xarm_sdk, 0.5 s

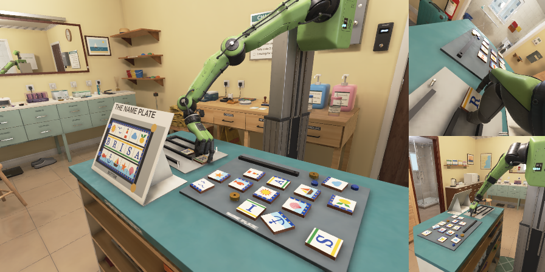R -32 -623 21, 2 -15 -99, 99 14 0, 34, tips 15 12 124, 16 79 126, 6 44 63, -11 42 56. Base. Camera 625 -1031 367, -80 51 -32, 55 84 -3
arm.set_servo_cartesian([-31.6, -622.8, 21.1, -179.9, 8.5, 98.2])
arm.set_gripper_position(304)
arm.move_thumb(15.2, 12.5, 124.4)
arm.move_index(15.6, 79.2, 125.6)
arm.move_middle(6.4, 44.4, 63.3)
arm.move_ring(-10.7, 42.4, 55.9)
base.move(0.0, 0.0, 0.0)

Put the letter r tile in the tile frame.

arm.set_servo_cartesian([-31.6, -623.1, 20.8, -179.9, 8.3, 98.4])
arm.set_gripper_position(370)
arm.move_thumb(15.0, 8.0, 124.3)
arm.move_index(15.6, 85.3, 125.6)
arm.move_middle(6.4, 44.4, 69.3)
arm.move_ring(-10.7, 41.4, 60.9)
